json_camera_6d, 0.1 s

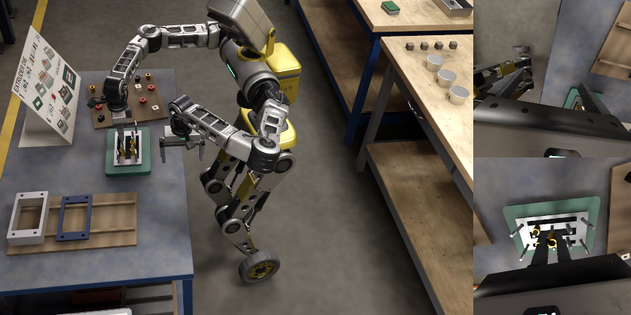R -416 -87 1775, -6 71 70, -26 -69 67, 16. L -175 0 1599, -6 71 71, -99 6 -14, 110. Base. Camera 1320, 6 -71 -71
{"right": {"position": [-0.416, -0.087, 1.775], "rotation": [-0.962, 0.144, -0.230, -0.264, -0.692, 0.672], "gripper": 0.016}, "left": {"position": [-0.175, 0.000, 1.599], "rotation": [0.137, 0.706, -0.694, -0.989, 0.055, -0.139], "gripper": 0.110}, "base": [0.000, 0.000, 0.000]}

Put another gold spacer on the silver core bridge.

{"right": {"position": [-0.417, -0.085, 1.777], "rotation": [-0.962, 0.144, -0.231, -0.264, -0.692, 0.672], "gripper": 0.000}, "left": {"position": [-0.175, 0.000, 1.599], "rotation": [0.137, 0.707, -0.694, -0.989, 0.056, -0.139], "gripper": 0.110}, "base": [0.000, 0.000, 0.000]}
